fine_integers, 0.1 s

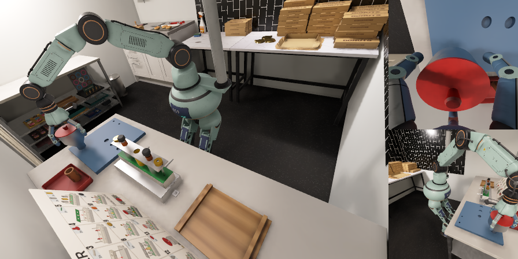R 549 -266 911, 0 0 -100, 46 89 0, 125, tips 0 -71 147, 61 35 147, -61 35 147. Base. Camera 616 687 1397, -52 -56 -65, -62 77 -17
54883,-26612,91120,-7423,-30504,-4,12517,0,-7073,14659,6122,3510,14675,-6112,3507,14678,0,0,0

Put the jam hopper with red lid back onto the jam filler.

54883,-26619,91137,-7424,-30505,-1,11399,0,-6485,14659,5569,3229,14673,-5560,3226,14675,3,13,0
